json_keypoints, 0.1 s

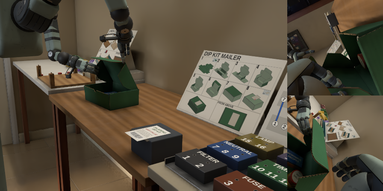R 434 -194 1044, 22 20 -95, 50 82 29, 62, tips 13 2 104, 18 76 105, 4 77 105, -11 77 102. L 452 85 935, 83 -39 -40, 35 92 -18, 0, tips 13 -29 104, 17 -39 104, 4 -41 105, -10 -48 101. Base. Camera -252 -1259 1198, 58 78 -25, 80 -60 0
{"right": {"points": [407.6, -218.6, 1158.7, 413.1, -227.8, 1032.3, 453.9, -160.4, 1056.0], "thumb": [12.9, 1.7, 104.2], "index": [18.0, 76.5, 105.3], "middle": [3.6, 76.8, 105.0], "ring": [-10.7, 77.2, 102.3]}, "left": {"points": [352.4, 131.7, 983.8, 455.2, 94.3, 933.5, 448.3, 75.9, 937.0], "thumb": [13.0, -29.5, 103.9], "index": [17.2, -39.5, 104.1], "middle": [4.4, -41.1, 105.4], "ring": [-10.2, -47.6, 100.8]}, "base": [0.0, 0.0, 0.000]}

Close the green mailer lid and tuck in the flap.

{"right": {"points": [419.8, -173.0, 1169.9, 416.3, -185.9, 1043.7, 462.3, -119.8, 1062.8], "thumb": [12.9, 1.9, 104.5], "index": [18.0, 75.8, 105.4], "middle": [3.6, 76.1, 105.1], "ring": [-10.6, 77.5, 102.3]}, "left": {"points": [352.9, 131.9, 983.2, 455.6, 94.4, 932.6, 448.6, 76.0, 936.2], "thumb": [16.6, -46.4, 97.9], "index": [15.7, -22.8, 94.3], "middle": [4.1, -36.1, 102.0], "ring": [-10.0, -48.1, 100.7]}}
